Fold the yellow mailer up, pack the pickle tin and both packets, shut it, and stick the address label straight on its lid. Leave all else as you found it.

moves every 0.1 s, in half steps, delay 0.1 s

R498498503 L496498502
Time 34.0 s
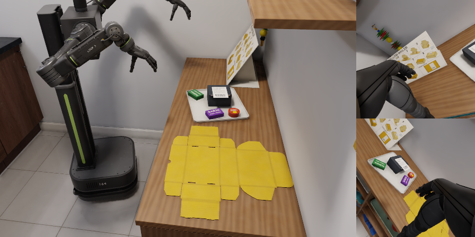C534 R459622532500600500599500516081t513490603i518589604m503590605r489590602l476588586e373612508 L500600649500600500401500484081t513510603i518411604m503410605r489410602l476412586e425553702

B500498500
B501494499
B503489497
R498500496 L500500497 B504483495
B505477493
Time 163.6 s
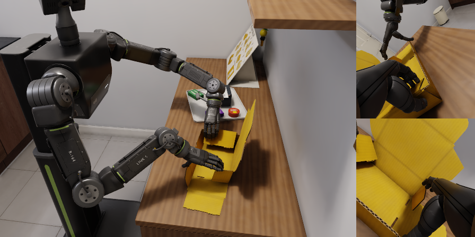C534 R519680441520598509597481483081t513468589i517610589m504610591r489611588l474605570e426664403 L529681494499600493522507597032t513483605i518438605m504438605r490438602l477436592e481625565

R510494497500500500500t500512510i500489509m500488509r500488509l502490510 Lm499501500
R508496499500502503500t500505506i500488508m500488508r500487508l501490509
R506498499500502503500t500503501i500499500m500500499r500497502l500498502
R500500500
R497500500t501506502i500498500m500499499r500499501l500499501
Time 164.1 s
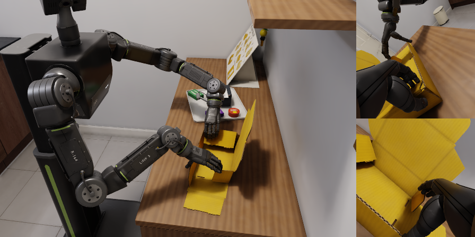C534 R521680441517598509597484483081t512474594i517597599m504598601r489597599l476594582e428663404 L529681494499600493522507597032t513483605i518438605m503438605r490438602l477436592e481625566

Rt501507504r500495502l500496503 Lt500498500
R496502502m500496502 Lm501502500
R496502505t500504502i500498502m500498502r500497502l500497502 Lt499498500
R498500509t500505502i500497502m500498502r500498501l500498501
R500498510t500506503i500496502m500497502r500498502l500498501
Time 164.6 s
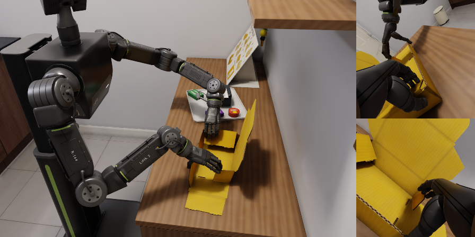C534 R520680442518598509597484483081t513481598i517595601m504596601r489593601l476590584e428664404 L529681494499600493522507597032t513483605i518438605m503438606r490438602l477436592e481625566

R501498511t500508503i500494502m500495502r500496501l500498502
R503500512t500508504i500494503m500495502
R501500511t500509503i500494503m500495502r500496500l500497502
R501500508t501509502i500495502m500496501 Lm500502499
R501498506t501512503i500492503m500493502r500495500l500497502
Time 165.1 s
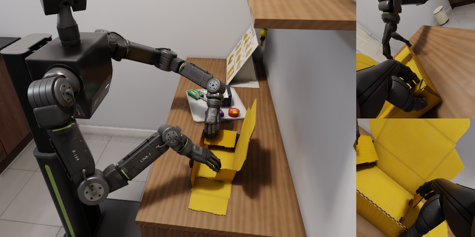C534 R521680444518598509597484483081t512492603i517586605m504589604r489588602l476586587e429664406 L529681494499600493522507597032t513483605i518438605m503438606r490438602l477436592e481625566

Rt500494499i501506498m500503499r500505499l500503498
R499498502t500488498i501509497m500507499r500507498l500506496 Lt500499499
Rt500486496l500506496
Rt500494498 Lm501502500
Rt500501500i500504498
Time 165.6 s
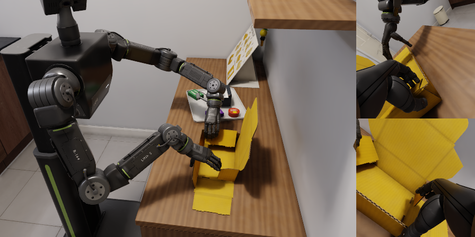C534 R521680445518598509597484483081t512484601i518589604m504593604r489593600l476590584e429664406 L529681494499600493522507597032t513483604i518438605m503438605r490438602l477436592e481625566

Lt499498500
R497498500 Lm500502500
R498496503500502500500
hold
R498496503
hold
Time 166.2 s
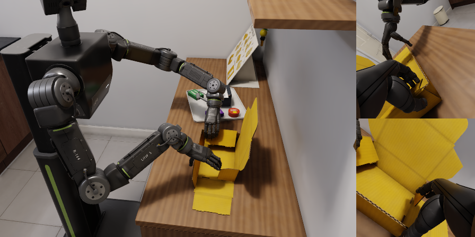C534 R521680445518598509597484482081t512486602i518589604m504594604r489593600l476591584e429664407 L529681494499600493522507597032t512483604i518438605m504438605r490438602l477436592e481625566

hold
Lt500499500
hold
R498498499t500497498i500507496m500503498r500504498l500503498
R493494499t500492495i500510494m500508494r500509495l500508493
R492490501t500487492i500517489m500510492r501511493l499510491
R492488501t498486490i500516489m500511491r501511492l499510490 Lm499502500
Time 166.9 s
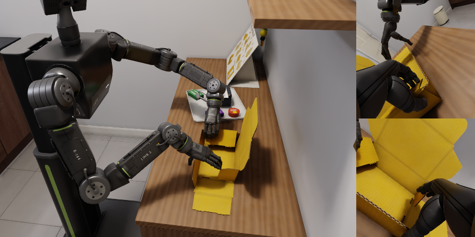C534 R520679445518598509597484482081t512479598i517597601m504600599r489601596l476598578e429664407 L529681494499600493522507597032t512483604i518438605m504439605r490438602l477436592e481625566

R498488499t500490492i500513489m500511492r500508494l498507492
R504492495502498501500t501495495i500508492r500507494l499505495
R512498491i500504494
R513502490500496500500i500502497m500501499 Lm500501499
R516504489500496500500t500500499
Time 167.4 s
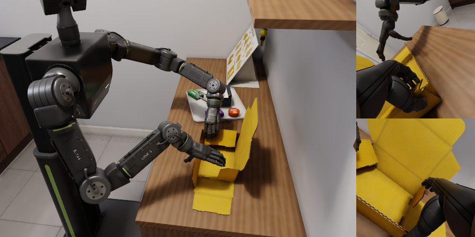C534 R522678444517598510597484483081t513469590i517610590m504611591r490611587l474605569e430664406 L529681494499600493522507597032t512483604i518438605m503439605r490438602l477436592e481625566

R516504489500496500500
R513504490500496500500 Lm501501500
R508508493
R502510497 Li499501500
hold
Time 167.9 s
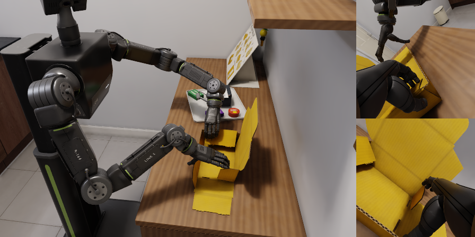C534 R524679443517598510598484485081t513469589i517610589m504611591r490611587l474605569e432663405 L529681494499600493522507597032t512483604i518438605m504438605r490438602l477436592e481625566

R497504500
Lm500502500
Li500501500
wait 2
R499502502502500501500 Li501501500
R497504500502500504500 Lt501498500
R498508499502500507500
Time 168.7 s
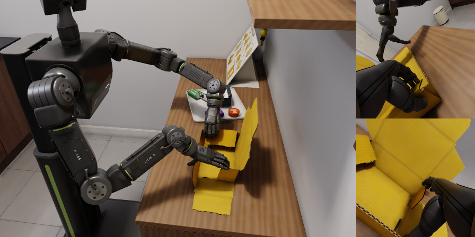C534 R524680443516598510598485485081t512469589i517610589m504611591r490611587l474605569e432663405 L529681494499600493522507597032t512483604i518438605m504438605r490438602l477436592e481625566

R498508499502500507500
R498510499502500507500
R497510500502500507500
hold
R500510500502500504500t501499500m499497502
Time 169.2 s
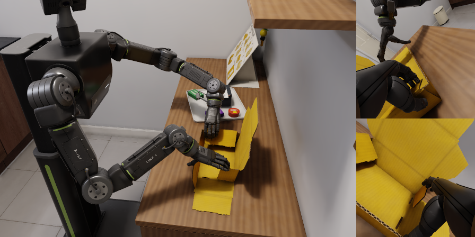C534 R524681443512599512598490485081t512469589i517610589m504614588r490611587l474605569e433662405 L529681494499600493522507597032t513483605i518439605m504438605r490438602l477436592e481625565

Rm499495503 Li499500500m499501500
Rm499494504
Rt501500500m499494505
Rm499493505
Rt501504504i500496504m500491507r500495504l501497504
R498510499500500500500t501510508i500490508m500486510r500490508l502492509 Lt500498499m501501499
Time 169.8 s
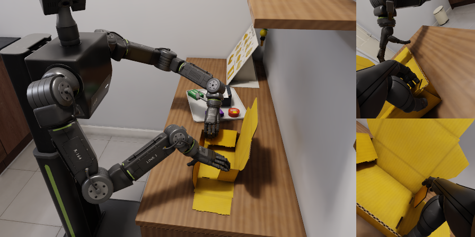C534 R524681443512599513598490485081t512469589i517609590m503614589r490610588l474605570e433662405 L529681494499600493522507597032t513483605i517438605m503438605r490438602l477436592e481625565

Rt501512509i500488509m500485511r500489509l502491509
R500510500500500500500r500490507l501494506
R500510500t501502503m499485510r500495503l500496503 Li501500500
Rt501501499m500495501r500499501l500499501
R500510500501498506500
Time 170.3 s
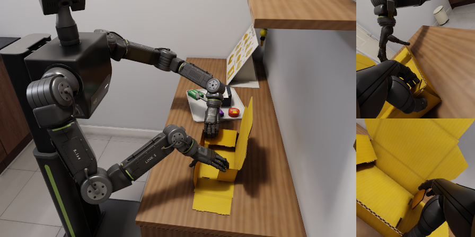C534 R524680443514598512598488485081t512474595i517597599m504609595r490598597l476595580e432663405 L529681494499600493522507597032t512483604i518438605m504439605r490438602l477436592e481625565

Rt501504501i500496502m499494502r500498502l500498502 Lt500498500m500500501
R500506500
R498506499501500506500
Rt500503502i500498501m500492505r500498501l500498501 Li500501499
Rt500503502i500498501m500491506r500498501l500498501 Lt500498500
Li499500500
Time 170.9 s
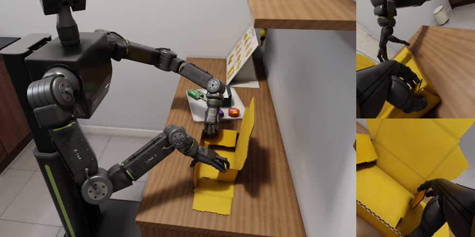C534 R524680443513598512598489486081t513479597i517593601m504610593r490595600l476592582e433662405 L529681494499600493522507597032t513483604i518439605m504438605r490438602l477436592e481625565

Rt500503501m499490506r500498501l500499501
Rt500503502i500498501m499489506r500498501l500499501
R500506500502500504500t500504502i500497501 Lt500498500
R501506498502500501500t500505502i500497501m499488506r500498501l500498501
R503506500501500498500t500507503i500496502l500498501
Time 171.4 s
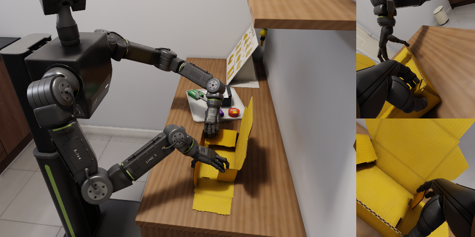C534 R524680443514598512598488486081t512482599i517589603m504607595r490593601l476590584e432662405 L529681494499600493522507597032t513483604i517438605m504438605r490438602l477436592e481625565

R503506500500500497500t501507503m500489506
R501504498500500497500t501508503i500496502m500490505r499499501l500499501
R501504498500500497500t501511504i500493503m500487507r499496501l500497502 Lt500498500
R501504498t501513504i500492503m500487506r500495501l501496503
R501504498500500500500t500513503i500493502m499488505r500495500 Lm499500499
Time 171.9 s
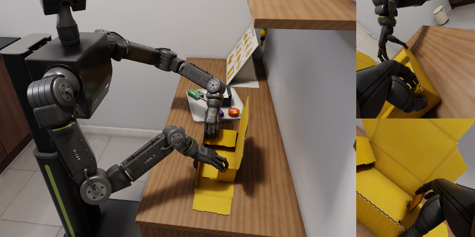C534 R525679443518598511598483486081t512490602i517582606m504599600r489588602l476587586e431663405 L529681494499600493522507597032t513483605i517438605m504438606r490438602l477436592e481625565

Rt501514502i500494501m499489504r500497500 Li501500500
Rt501513502i500495501m499490503r500498500l500498501
Rt501513501i500496500r500498500 Li501501500m500501500
Rt501510502l500499501
Rt501503501i500503500m500492503 Lm501500500r500502500l500501500
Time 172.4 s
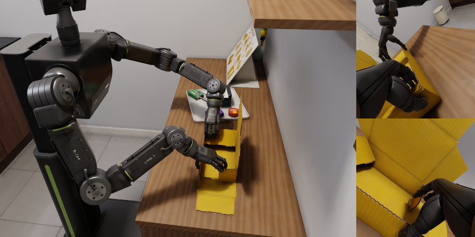C534 R525680442518598511598484486066t512503605i517573608m503589604r489584602l477584588e431663405 L529681494499600493522507597032t513483605i518438605m503438605r490438602l477436592e481625565

Rt500487499i501515497m500499502r500505500l500503498 L500502503501498498500t500491498i500504499m501501500r500505500l500505500
Rt500481496i501517496m500504500r500508499l500504498 L501506506503496500500
Rt500486497 L502508507
Rt500495498 L501508506503498500500t500494499i499505499m500503499
Rl500504498 L500506503
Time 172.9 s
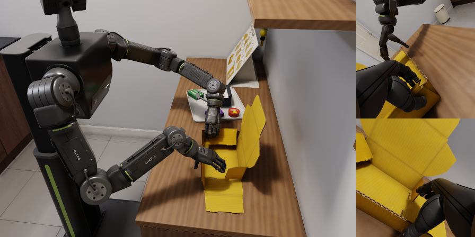C534 R525680442518598511598484486081t512486602i518591604m503591605r489592601l477587586e431663405 L529681495500600494520506598030t513480604i518437605m504437605r490442602l477441592e481625566

Lr500502500
hold
L500500500500500500500
hold
hold
hold
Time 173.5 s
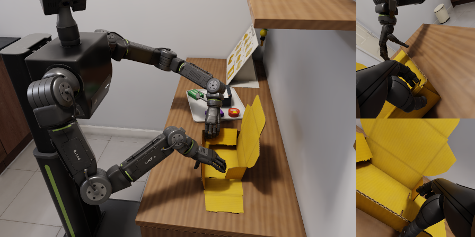C534 R525680442518598511598484486081t513488602i518591603m503591604r489592601l477589585e431663405 L529681495500600494521506598030t513480604i517438605m504437605r490443603l477441592e481625566

L497500500
L500508503503498500500
L505522506507494498500
L508532509510492497500
L509536512511492496500
L509538512508492499500t500494499i500504500m500502501
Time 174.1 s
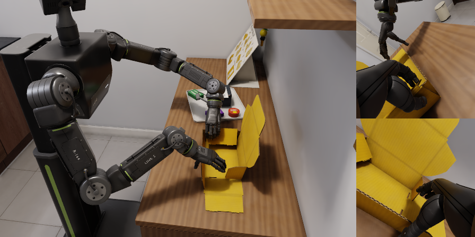C534 R525680442518598511598484486081t513488602i518591603m503591604r489592601l477589585e431663405 L530682495501600496518504598030t513480604i517438605m504437604r490442603l477441592e481625565

L507542513
L506542512r500502499
L505542514
L505542514r500502499
Lr500501500
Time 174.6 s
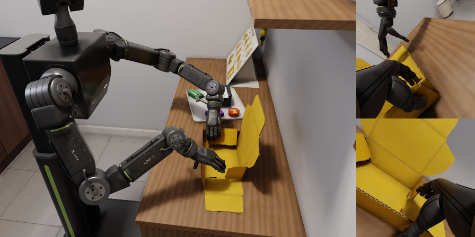C534 R525680442518598512598484486081t513487602i518591603m503591604r489592601l477589585e432663405 L531684495502600496516504599034t514481604i517434605m504433605r490438602l477441592e481626565

L502538514
L502536514r500500501
hold
hold
L503502502500500500500
hold
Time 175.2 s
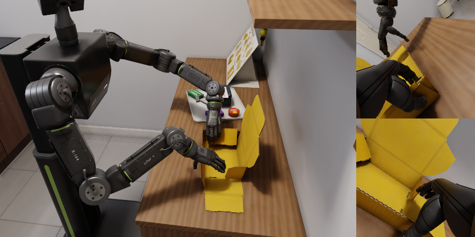C534 R525680442518598512598484486081t512487602i518591603m503591604r489592601l477589585e432663405 L531684495502600495515504599036t514480604i517432605m504431605r489436602l477441592e481626565

hold
hold
hold
hold
L497498500500500500500t500490499i500506500m500505499r500502499
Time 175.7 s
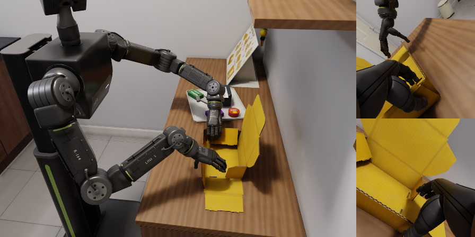C534 R525680442518598511598484486081t512487602i518591603m503591604r489592601l477589585e432663405 L531684495502600495516505599036t513483604i517435605m503434606r490437603l477441592e481626565

hold
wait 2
L497498500500500500500
hold
Lt501489497i500507499
Lt501487497
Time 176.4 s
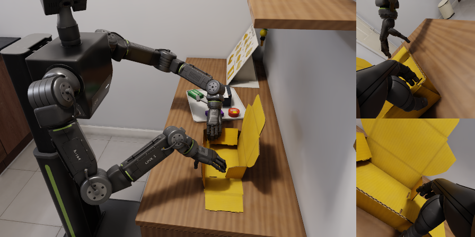C534 R525680442517598511598484486081t512487602i518591603m503591604r489592601l477589585e431663405 L531683495502600494516506599035t513482605i517435606m503434606r490438602l477441592e481626566

hold
R497496500t500495497i500506496m500506496r500506497l500503498 Lt500493499i500504500m500502500
R496492499t502490494i500511493m500511493r500510493l500508494 Lt500500501i500499500m499500500
R496490499t501485491i500515489m500513491r500513491l498514487 Lt500501500m500499500r500499500l500499500
Rt499486489i500515489m500513490r500513490 L498500499t500502500i500498500m500498500r500498500l500498500
Rt499491492i500511490m500510492 Li500498500m500497500r500497500l500497500
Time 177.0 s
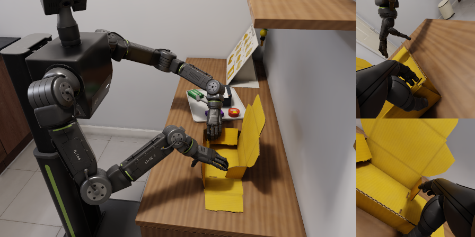C534 R525679442518598511598484486081t513473594i518605595m503605595r489605592l476600576e431663405 L531683495502600494516506599039t513484605i517433606m503433606r490437602l476440592e481626566

Ri500505494r500506495 Lt500503500i500497500m500497500r500497500l500496500
Ri500502498l499503496 Lt500502500m500497500
hold
Lr500499500
Rl499503496
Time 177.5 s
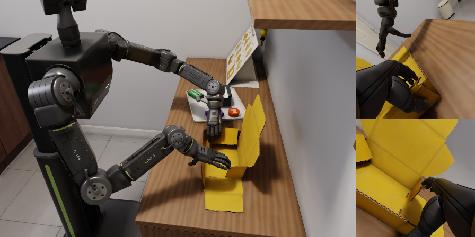C534 R525679442518598511598484486081t513469589i518610590m503611590r489611587l475602573e432663405 L531683495502600494516506599045t513487605i517430606m503429606r490434602l476436592e481626566

L497498500
L493498502m500501500
Rl499503496
hold
Li500501500
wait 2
